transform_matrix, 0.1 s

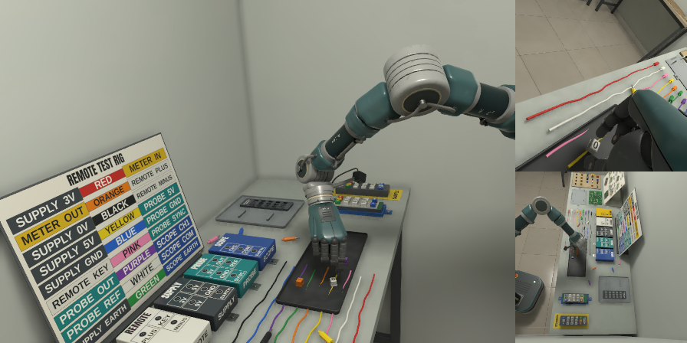R 358 -500 49, 0 -1 -100, 70 72 -1, 14, tips 15 26 125, 15 67 126, 6 43 74, -10 40 66, -21 39 59. Base. Camera 1067 -65 561, -70 -64 -32, -65 76 -10
matrix: -0.718 0.696 -0.004 0.358 0.696 0.718 -0.005 -0.500 -0.001 -0.007 -1.000 0.049; gripper: 0.014; thumb: 0.015 0.026 0.125; index: 0.015 0.067 0.126; middle: 0.006 0.043 0.074; ring: -0.010 0.040 0.066; little: -0.021 0.039 0.059
base: 0.000 0.000 0.000

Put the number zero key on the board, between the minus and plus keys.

matrix: -0.679 0.734 -0.006 0.358 0.734 0.679 -0.012 -0.500 -0.005 -0.013 -1.000 0.047; index: 0.015 0.066 0.126; middle: 0.006 0.044 0.074; ring: -0.010 0.041 0.066
